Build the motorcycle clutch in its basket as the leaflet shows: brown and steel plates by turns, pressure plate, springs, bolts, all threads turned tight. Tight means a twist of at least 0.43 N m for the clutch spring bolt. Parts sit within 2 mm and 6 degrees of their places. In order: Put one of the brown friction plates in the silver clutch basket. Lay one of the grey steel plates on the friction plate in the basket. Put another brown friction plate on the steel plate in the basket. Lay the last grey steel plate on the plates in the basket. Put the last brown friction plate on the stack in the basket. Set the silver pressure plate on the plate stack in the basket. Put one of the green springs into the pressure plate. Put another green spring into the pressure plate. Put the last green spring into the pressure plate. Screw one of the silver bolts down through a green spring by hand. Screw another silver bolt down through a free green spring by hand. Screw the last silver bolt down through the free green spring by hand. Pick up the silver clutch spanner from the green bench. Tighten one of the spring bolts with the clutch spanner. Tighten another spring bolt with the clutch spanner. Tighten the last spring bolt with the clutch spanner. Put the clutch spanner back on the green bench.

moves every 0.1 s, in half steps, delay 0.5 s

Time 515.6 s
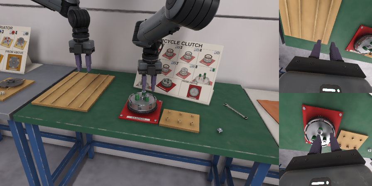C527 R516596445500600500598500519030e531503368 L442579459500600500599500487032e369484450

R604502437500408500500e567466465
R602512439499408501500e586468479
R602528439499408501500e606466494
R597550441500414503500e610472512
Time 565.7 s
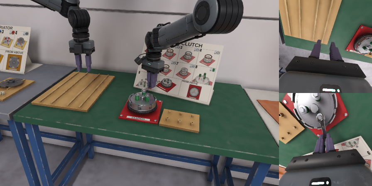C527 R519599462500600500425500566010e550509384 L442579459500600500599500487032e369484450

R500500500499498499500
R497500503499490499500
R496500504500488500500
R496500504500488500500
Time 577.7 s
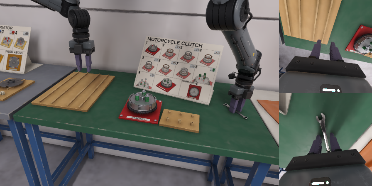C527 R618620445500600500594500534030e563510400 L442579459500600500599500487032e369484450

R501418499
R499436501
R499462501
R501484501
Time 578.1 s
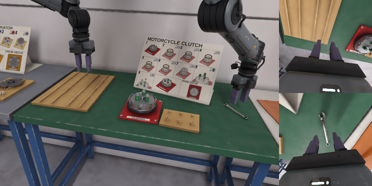C527 R618605445500600500594500534054e556510395 L442579459500600500599500487032e369484450

hold
hold
hold
hold
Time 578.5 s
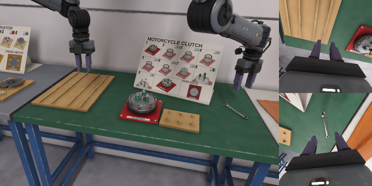C527 R618589445500600500594500534060e549511393 L442579459500600500599500487032e369484450

hold
hold
hold
hold
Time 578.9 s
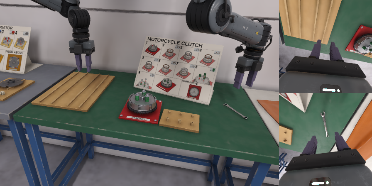C527 R618588445500600500594500534060e548511394 L442579459500600500599500487032e369484450

hold
hold
hold
hold
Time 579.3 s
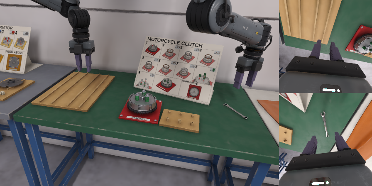C527 R618588445500600500594500534060e548511394 L442579459500600500599500487032e369484450

hold
hold
hold
hold
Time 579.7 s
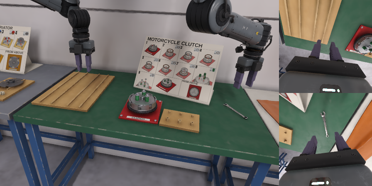C527 R618588445500600500594500534060e548511394 L442579459500600500599500487032e369484450

done
